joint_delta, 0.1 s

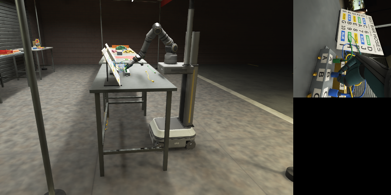R joints -32 42 -42 129 -34 -52 -6, 520 -18 881, 53 -31 -79, 66 74 15, 0, tips 8 33 103, 13 51 107, 5 37 59. Torso joints 576. Base. Camera 621 1943 1203, -15 -94 -31, -99 15 2

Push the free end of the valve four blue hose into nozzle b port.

R500497499499495505503500t505507498i503485496m500500498
